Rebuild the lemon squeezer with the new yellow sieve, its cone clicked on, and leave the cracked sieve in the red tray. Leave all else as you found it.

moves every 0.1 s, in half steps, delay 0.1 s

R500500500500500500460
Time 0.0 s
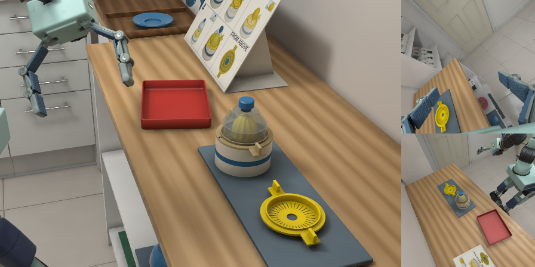C530 R453597443529565430407536494138e360515459

R514502505500494500460
R537506513498484498460
R558510522496474498460
R572512527494468498460
R578512530494464498460
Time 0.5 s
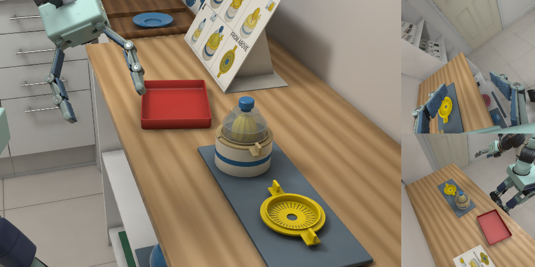C530 R462598446539564434409536481101e363514461

R581514532494464498467
R579512532494464496500
R579512532494462498500
R577512532492462499500
R575514533492464499500
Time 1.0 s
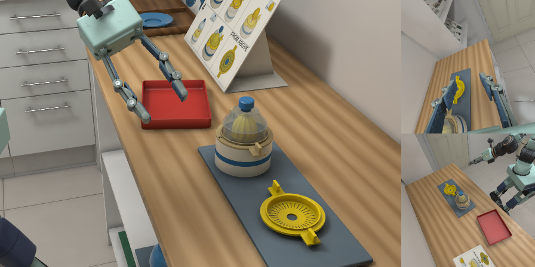C530 R484602455560559446421535450061e372513467

R575514535490464501500
R573512535490464501500
R571512535490464501500
R569512533490464503500
R567512535488464503500
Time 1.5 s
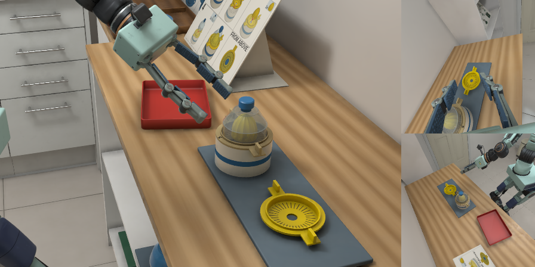C530 R504605464574555462441527424061e384513474

R565512535488464503500
R561514536488466505500
R557512536488466507500
R555512538489466509500
R549510539487466509500
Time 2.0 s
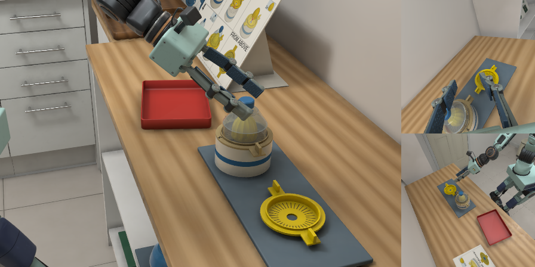C530 R521609474580557481467515407061e396515479

R541510535489470511500
R528508528491478511500e522510528
R520508527493482511500e516512551
R520506529493480509500e512520579
R518498531493480511500e509530600
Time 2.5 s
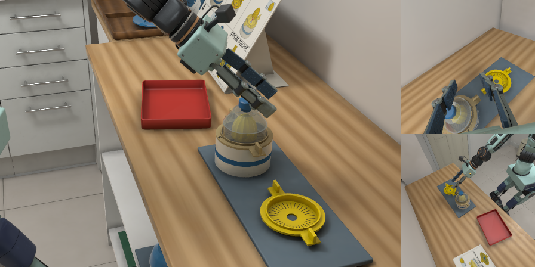C530 R529613482577564494489504401061e404518487

R510498531493482513500e507532590
R500500530493482517500e509528566
R490506531494480525500e512526551
R476508534494484529500e509522541
R462508533496488532500e505520538
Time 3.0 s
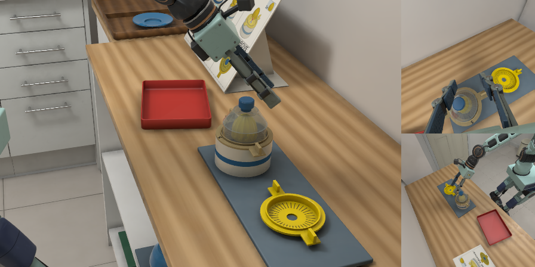C530 R530613491565576503508497400061e406526508

R456504527500490530500e500516530
R457502519502494524500
R469500512501498516500
R486500505501500508500
hold
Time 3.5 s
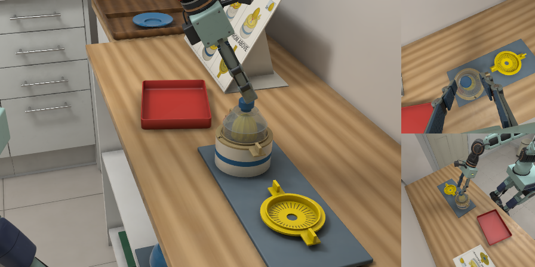C530 R520614497547588506514499401061e406529515

hold
hold
R507516512502500500500
R513534519
R511540513
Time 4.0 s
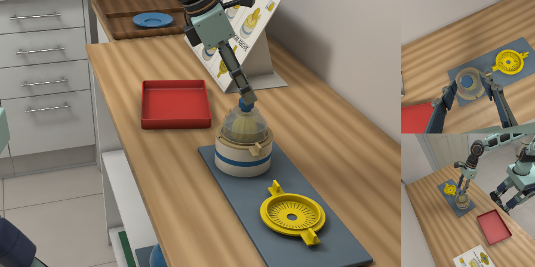C530 R521617498546588507514500401061e407530515

R502534504
R498520500
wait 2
R500498500500500500460
R500500500500500500460
R500500500500500500460
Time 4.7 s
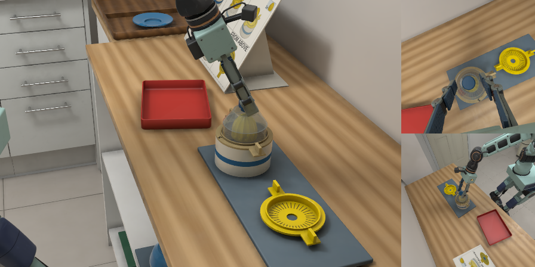C530 R522622500547588507514500401061e410532517

hold
hold
R500500500500500500460
R500500500500500500460
R500500500500500500466
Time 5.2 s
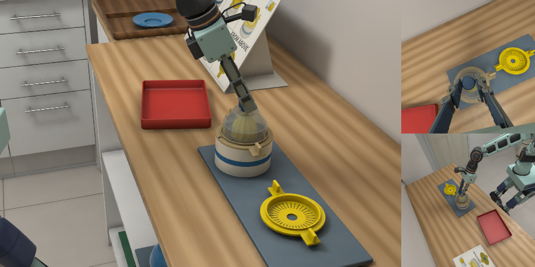C530 R522622500547588507514500401031e410532517

hold
hold
hold
hold
R500466500
R500430502
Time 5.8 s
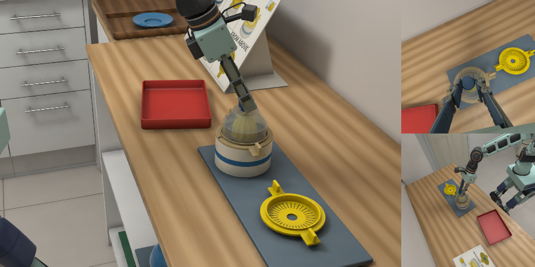C530 R522622500546588507514500401030e410532517

R501410516
R506414534
R509450564
R510490587
R513526599
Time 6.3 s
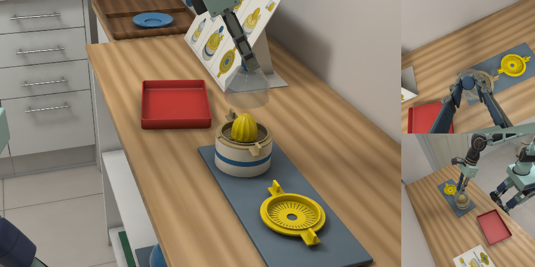C530 R523603509546588507514500401030e405530518

R511546597
R510558587
R508564584
R508572576
R507578568
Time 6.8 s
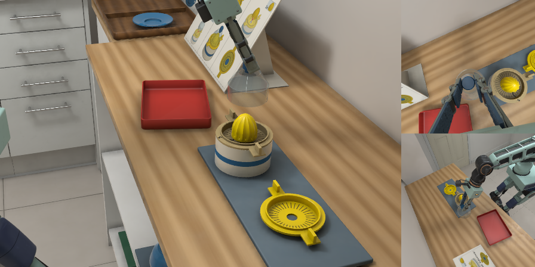C530 R526618534546588507514500401030e407541530

R504588552
R503588536
R501572516
R500550502502500500521
R500524498
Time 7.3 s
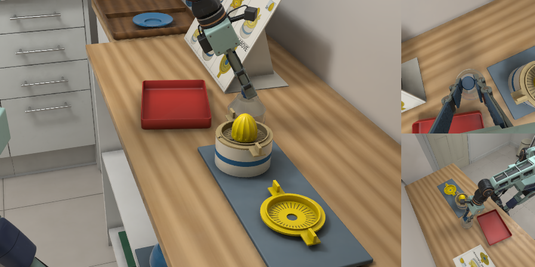C530 R527639545546588507514500401031e410551538

hold
R500500500
hold
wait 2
R500470498
R497440492
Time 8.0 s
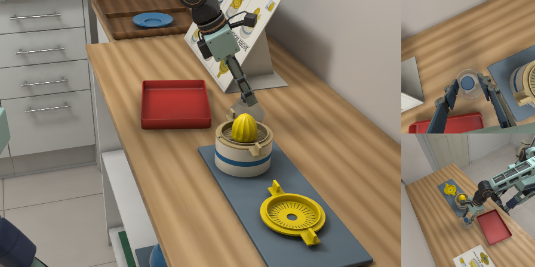C530 R527641544546588508514501401052e411552538

R491436465
R487450433498500500516
R486466413
R483476407
R483486403
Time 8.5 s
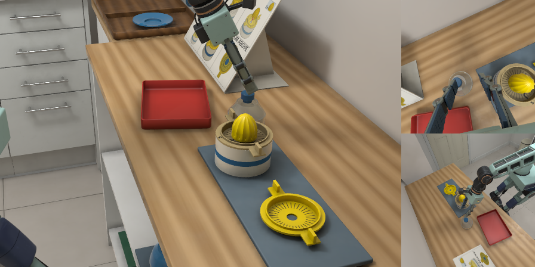C530 R524627532547588507514500401063e408542531

R483488403
R481488407e499468460
R483488411e499472462
R487492429e502480468
R490496447e502486476
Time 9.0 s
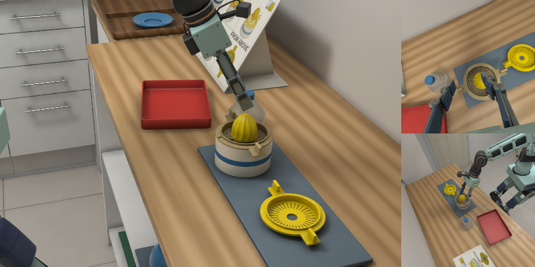C530 R520624506547588507514500401068e407532519

R494498472e501494488
R497498492e500498498
R500500500e500502502
Re500502502
R500500500500498500500
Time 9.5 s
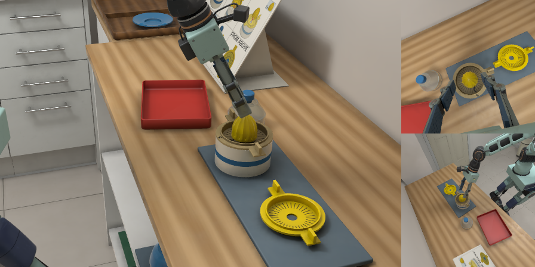C530 R518623499546588507514500401068e407530516

hold
R508510499500500500500
R520530503
R522546502
R512550501
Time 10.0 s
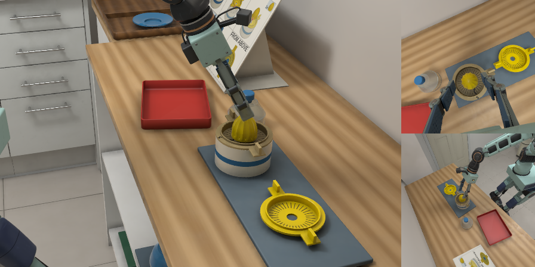C530 R520626499546588507515500401068e410531516

R504546500
R500542500
R500532500
hold
hold
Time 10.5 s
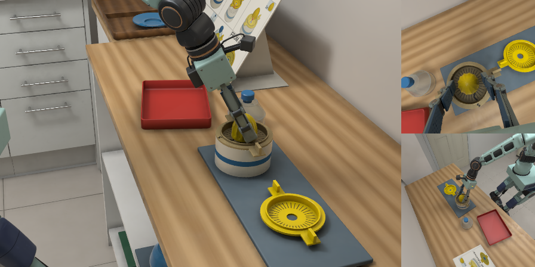C530 R522638499546588507515500401068e416535517

hold
R500500500500500500474
hold
hold
hold
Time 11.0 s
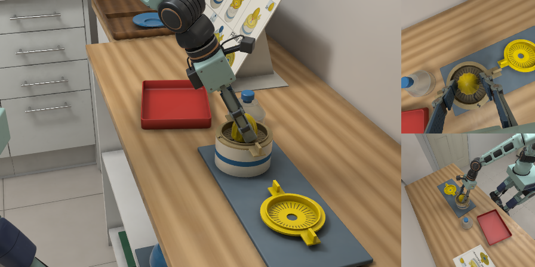C530 R522638499547588507515500401054e416535517

hold
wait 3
R500498498
R500496498
R500494500
R500492500
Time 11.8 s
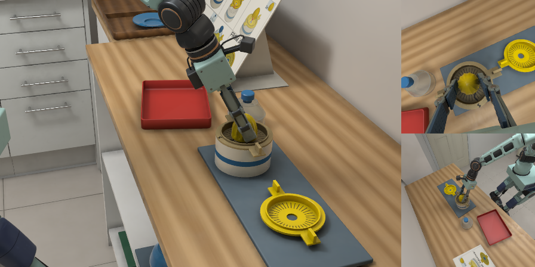C530 R522638499546588507515500401052e416535517

R498492500
R500496500
R500496500
hold
hold
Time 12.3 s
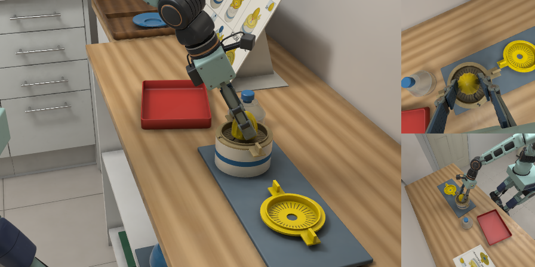C530 R522636499546588507515500401052e415534517

hold
R500470500
R508442503
R535446513
R566476521
R584508526
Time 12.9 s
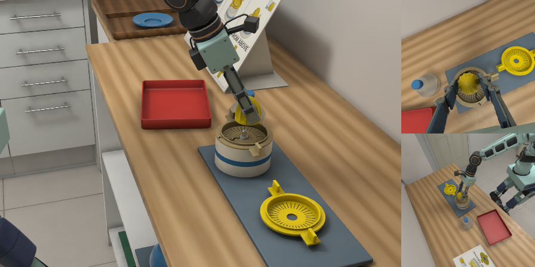C530 R525627500547588507515500401052e414534517

R584528528
R582542528
R578554526
R570564523
R560572520
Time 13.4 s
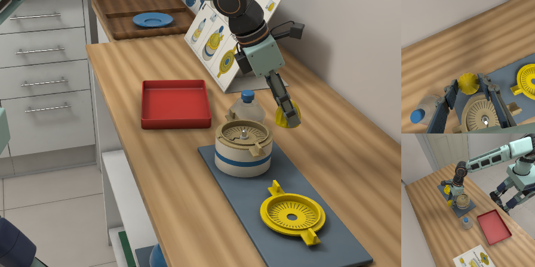C530 R547635508545589506515500401052e433551520

R543580515
R527580508
R512564505
R502546500500500498511
R498524498500500500500
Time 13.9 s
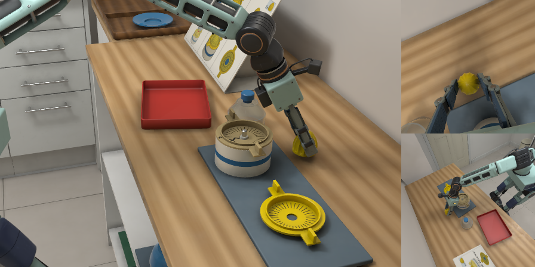C530 R558654511546588507515500401052e443566520

hold
hold
hold
hold
R502466500
R498432502
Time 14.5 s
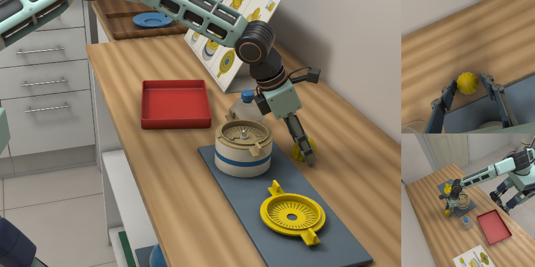C530 R557657511546588507515500401063e444567520

R478416504500498500500
R456420505500498500474
R432432509500494500500
R413448512500490500500e425428514
R405460513498488500500
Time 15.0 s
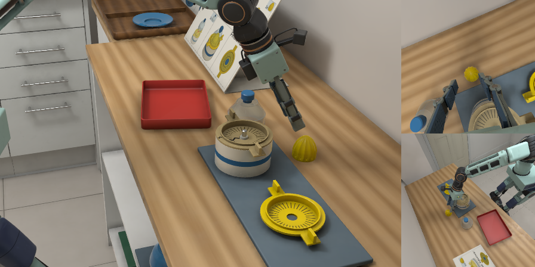C530 R546636513547588509519500402051e433553521

R403466513498490502500
R403466511500490502500
R407468511500490502500
R421474510498492502500
R442482508498494502500
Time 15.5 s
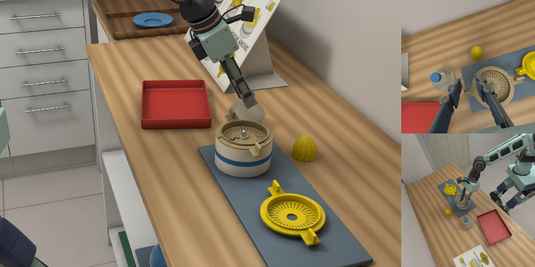C530 R520627516546588513528500404037e410534519

R470492504
hold
hold
R500500500
R500504500
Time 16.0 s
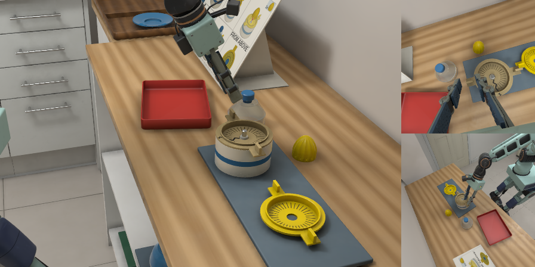C530 R515626516545588514530500405037e403530517

R506522502500500502500
R514540503
R512544503
R504538502
R498522500
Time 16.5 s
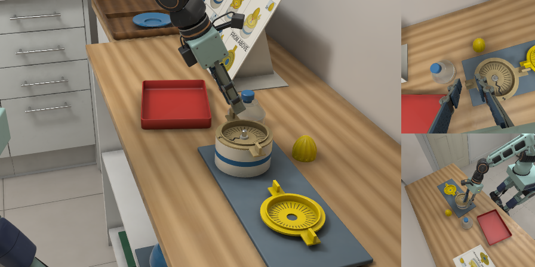C530 R517633517544589514530500404037e408532519

hold
R500500500
R500500502502500500463
hold
hold
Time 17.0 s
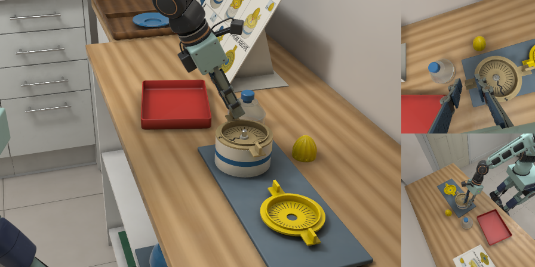C530 R517635517545588514530501404030e409533519

hold
hold
hold
hold
hold
R500468500
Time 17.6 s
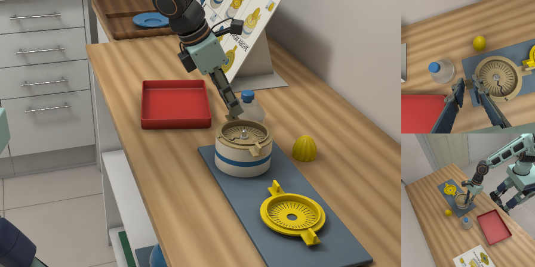C530 R517635517545588514530501404021e409533519

R498438504
R482434525498498500500
R463452549498496500500
R451478570500490500500
R445508576500482500500
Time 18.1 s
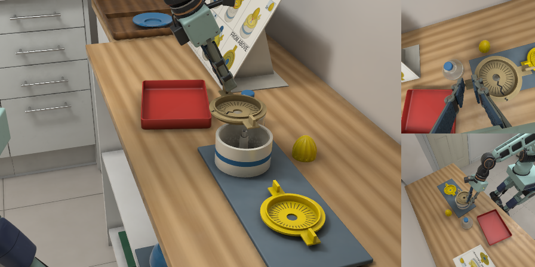C530 R511622525544588515532500405021e400529519

R444526578500480500500
R444530578500482500500
R443530576500484502500
R443530576500486502500e471506516
R444532578500486500500e471506518
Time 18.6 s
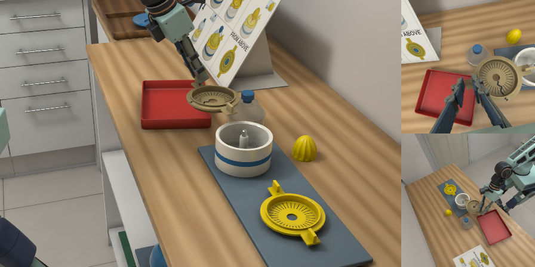C530 R496629546541589522547500412021e391527520

R445532576500484500500e475506516
R445532574500484500500
R445530574502486502500
R445528574502486500500
R451526568500488500500
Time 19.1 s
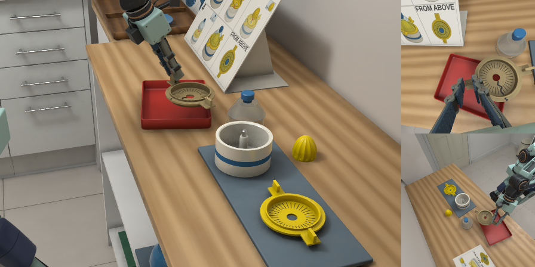C530 R480638567537588528559501419021e384530525

R462522551500490500500
R471516538500492500500
R487506517
R496502506
R500500500
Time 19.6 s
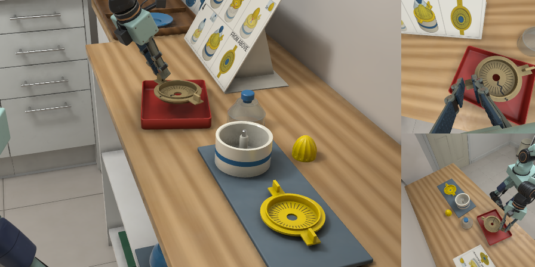C530 R473642577536588530564500423021e381532528

hold
R500502500
R500522498
R498542496500500502500
R498544498
R500534498500500500513
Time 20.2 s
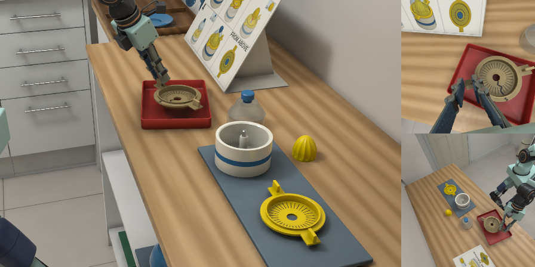C530 R472647577535589530564501423021e383533529

R498520498
hold
hold
hold
hold
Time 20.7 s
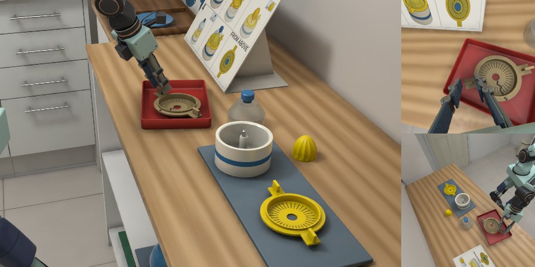C530 R472652577535589530564501423034e386534530

R502468500
R506436494
R516426471
R532438445
R545458427500506500500
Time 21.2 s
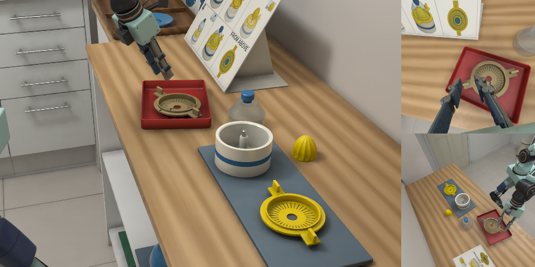C530 R475639572535589530564501423034e382530526

R550476416500512500503
R552490412500514500500
R554494410500512500500
R552496410500510500500
R552496412500508500500e533498486
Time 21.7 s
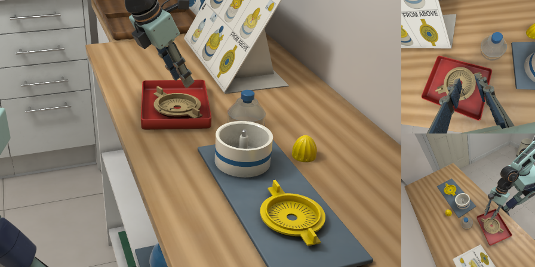C530 R489634549538588527556501417037e389525517

R552498412498510500500e535502489
R552498412498510500500e537502487
R552496412500508500500e539502485
R552496412500510498500
R552496412498510498500
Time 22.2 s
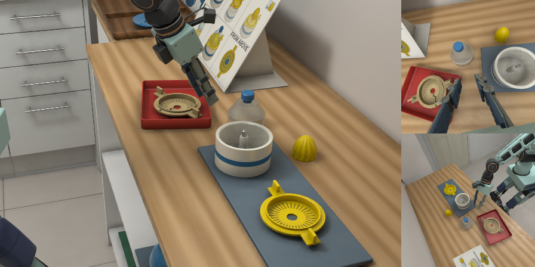C530 R503633525540589524549501413037e400525512

R552496412498510500500
R552498412500510500500
R550498412500508498500
R550496412500508498500
R550496412500510500500
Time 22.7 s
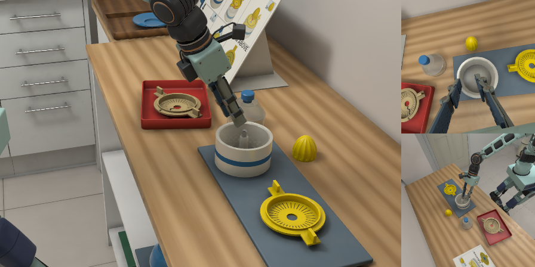C530 R517632501542589520542501409037e413528508

R554498410500512500500
R552502412500512498500e555528486
R550512414500510498500
R546524420500508498500
R536540439500506500500
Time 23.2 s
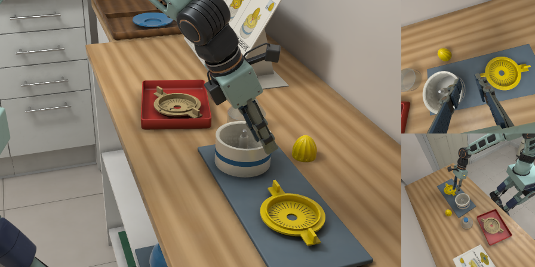C530 R531634477544588516533501406037e428535503

R519546464
R509530485
R502510494
hold
hold
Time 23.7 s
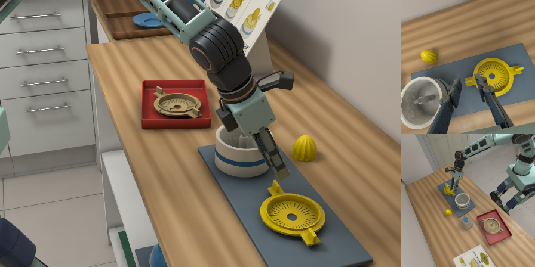C530 R535641469544589515531501405037e437541499

R500500502
hold
R504510502
R514530505498500498500
R516544505
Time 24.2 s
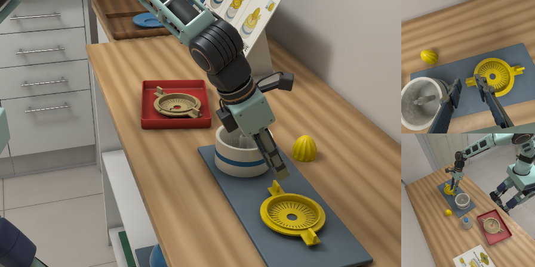C530 R536643470544588515531500405037e437542499

R508544503
R502530500
hold
hold
hold
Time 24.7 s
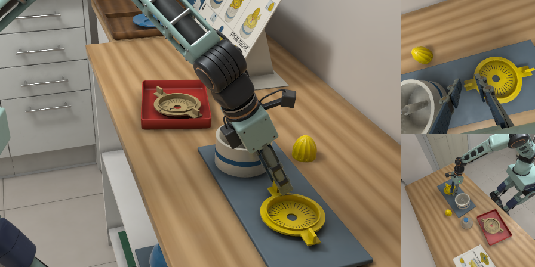C530 R538650470545588514531499405037e441546499

R500500500500500500463
hold
hold
hold
hold
hold
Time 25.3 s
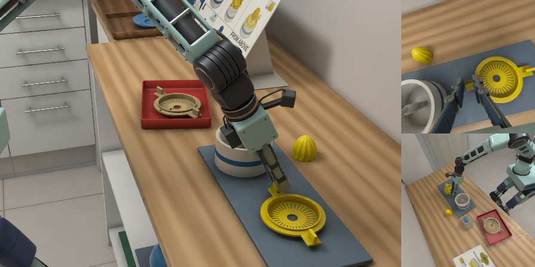C530 R538650470545588514531499405021e441546499

hold
hold
R498468502
R497434508
R488416527
R479420548
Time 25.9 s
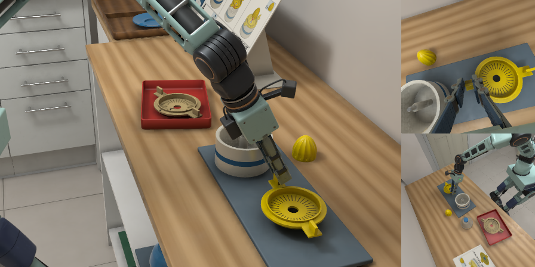C530 R537643471545588514531500405021e438543500

R473430566
R468442577e437470541
R464456585
R462466589
R460470589500502500500
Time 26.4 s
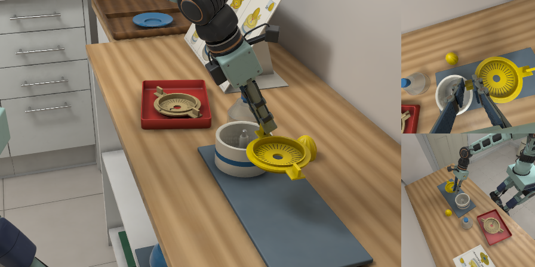C530 R530626489545588514531500405021e422534508

R461476591
R461490591
R466506585
R474528562
R486542531
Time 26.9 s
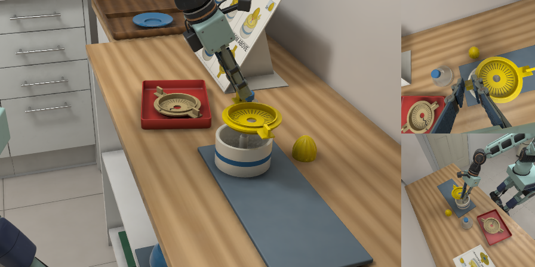C530 R519622513545588514530500405021e406530517

R495532510
R498512502
hold
hold
R500510500
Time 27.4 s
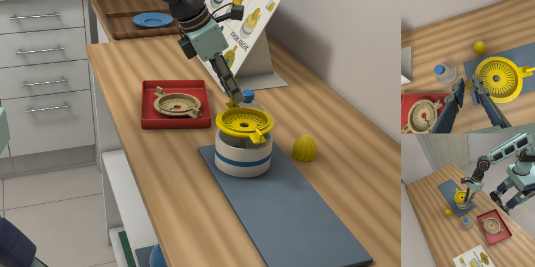C530 R517628518545588514530500405021e406531519

R500520500
R502526500
R502524498
R500524498
R500522500
